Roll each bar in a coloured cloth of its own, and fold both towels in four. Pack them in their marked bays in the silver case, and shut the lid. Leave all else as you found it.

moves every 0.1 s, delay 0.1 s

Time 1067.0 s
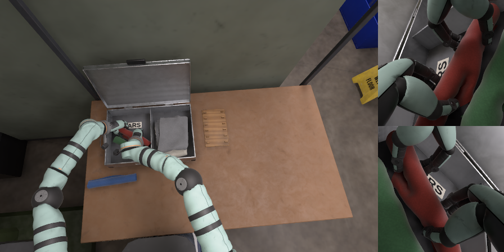C570 R443753325500600500502500600021t517523604i519559606m503553605e503681266 L421753335499600501425500434016t518475604i518444606m503451605e383693252

R502500494 L501501492t497479492m501506497
R502499496 L501499495
R502498497500499501500 L501498497500500500500i499518494
Lt497478492i499519494m500507497
Lt497477492
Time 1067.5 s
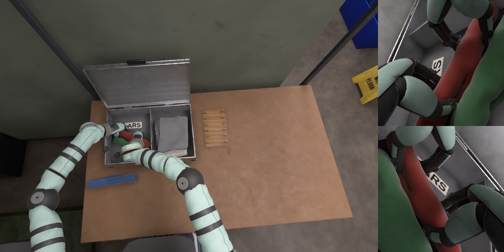C570 R443755323500600500500500600021t517523604i519559606m503553605e504680266 L421755333499600501426500432015t519475604i517444606m503450605e380693251

Lt497477491i500520493
Lt497477492m501507497
Lt497478492i499519494
hold
Lt497479492i499518494
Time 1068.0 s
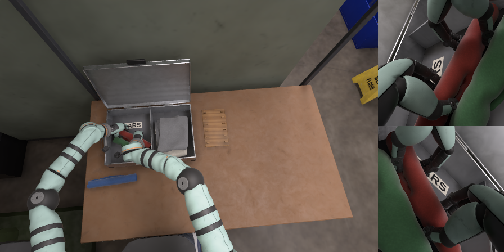C570 R443755323500600500500500600021t517523604i519559606m503553605e504680266 L421755333500600501426500432015t519475604i517444606m503451605e380693251

L501497498t497479493m500506497
R501498498t499527490i498481494m500491496 L501498498t497482494i500515495m500504498
R501498499t497512496i499492497m500500498 L501498499t495494498i500505498m500495500
R502498500t496495500i499504500m500511500 Lt495509500i500493499m501486500
R502498500t495488500i500508500m501514500 L501497500t495514500i501489499m501486500
R501498500t495486500i500508500m501514500 Lt495515500i501489499m500486500
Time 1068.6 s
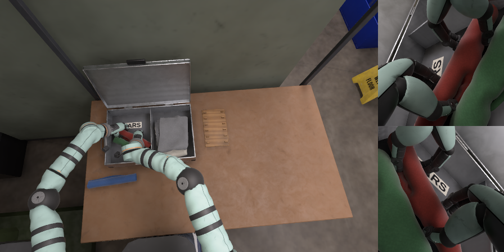C570 R443755324500600500500500600023t517523604i517561605m503556605e504681266 L421755333499600501426500433020t517477604i517441606m503446605e381694251

R501498500t497489500m500507500 L501498499t497511500i501492500
Rt499496500i500502500 Lt499504500i500498500
L501498499t500499500
Rt500501500m500499500
Li500501500
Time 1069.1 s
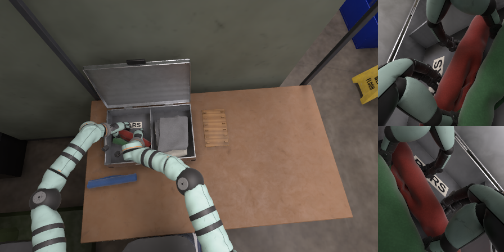C570 R443755324500600500500500600046t512510604i517568605m503568605e504681266 L421755334500600500426500433046t512490604i518431605m503432605e382694251

L501498498500500500500
hold
hold
hold
L502498499
hold
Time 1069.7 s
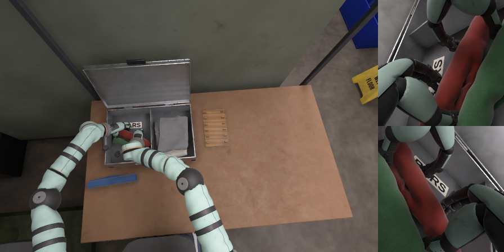C570 R443755324500600500500500600044t512511604i517568605m503568605e504681266 L421755334500600500426500433044t512489604i518432605m503432605e382694251

R502498498
hold
R502498498
hold
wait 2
R501497499 L501496498
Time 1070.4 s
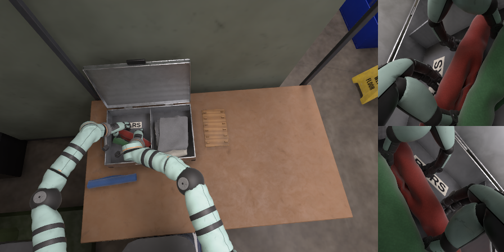C570 R444755324500600500500500600044t512511604i517568605m503568605e504681266 L421755334500600500426500433044t512489604i518432605m503432605e382694252

R501495499 L501494498
R502491498 L501492498
R502488498 L501489498
R501486499 L501486499
R501484499 L501483499
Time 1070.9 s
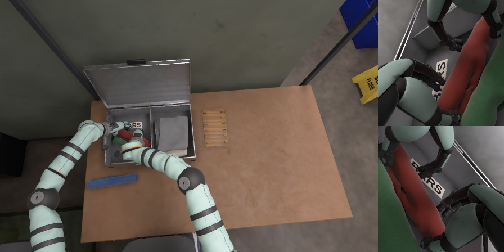C570 R444752324500600501500499600044t512511604i517568605m503568605e505679266 L421752334500600500426500433044t512489604i518432605m503432605e381693251

R501482498 L501481498
R501479498 L501479498
R502475499 L501476498
R502474499 L501474498
R501475499e500486498 L502475498
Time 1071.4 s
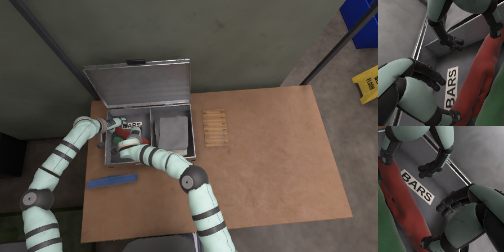C570 R444742324500600501500499600044t512511604i517568605m503568605e507673267 L421742334500600501426500433044t512489604i518432605m503432605e379687251

R501480498 L501479499
R501485498 L501485499
R501490499 L501491498
L501495499
L501497499
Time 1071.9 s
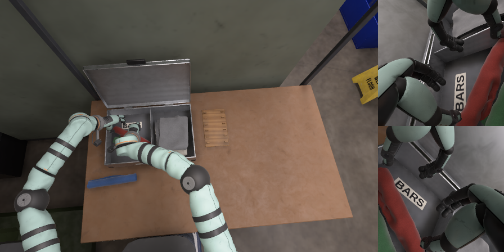C570 R443733324500600501500499600044t512511604i517568605m503568605e508667266 L421733334500600500426500433044t512489604i518432605m503432605e378683251

R502498499
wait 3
L502498498
L502498497
hold
hold
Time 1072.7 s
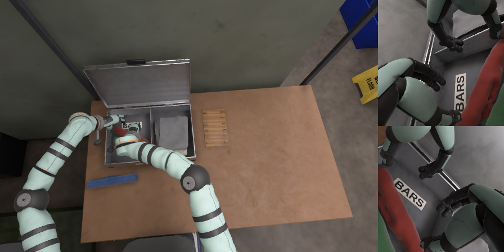C570 R444733324500600500500500600044t512511604i517568605m503568605e508666266 L421733333500600500426500433044t512489604i518432605m503432605e378682251

hold
R500498496500499500500t500497500i500503500m500503500 L500498496500499500500t500503500i500497500m500497500
R499497493500498500500 L499497491500498500500e494494497
R497496488500496500500 L495495485500496500500
R495495483500494500500 L493493479500494500500
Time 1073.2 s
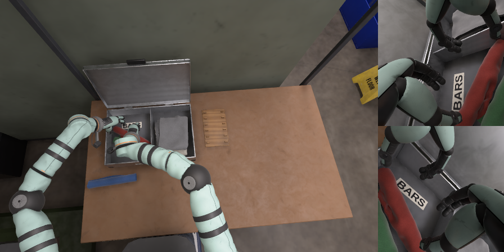C570 R443733323500600500498500600048t512509604i517570606m503569605e508666266 L421733332500600500427500432048t512490604i518430605m503430605e376681250

R492493479500493500500 L491493473500493500500
R491493476500493500500 L490493470500493500500
R491493475500492500500 L489493469499492500500
R492493476499492500500 L489493469499492500500
R492494476499492500500 L490494469499492500500
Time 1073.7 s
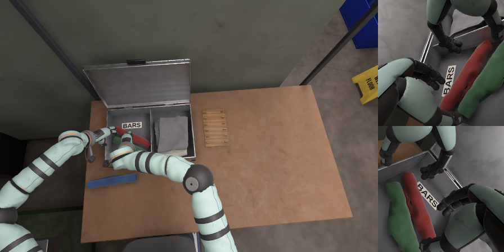C570 R438730310500600501483499599050t512508604i517571605m503570605e510661266 L415730316499600501438500421049t512491604i518429605m503429605e363673239

R492495476500492500500 L490495469499492500500
R492496476500491500500 L491496469499492500500
R492497475499491500500 L491497468499492500500
R493499475499492500500 L492499468500492500500
R493501475500492500500e496497498 L492501468500492500500
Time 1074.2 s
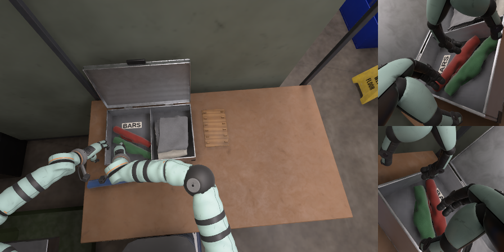C570 R433728298500600500469500595050t512508604i517571605m503570605e510658265 L409728301500600501450500413050t512491604i518429605m503429605e353667225

R493501475500492500500e495498498 L493501468499492500500
R493501475500492500500e497500499 L493501468499492500500
R494502475499492500500e497500499 L494502469499492500500
R494505476499492500500 L494505470499492500500
R495509478500493501500 L495509473499493500500
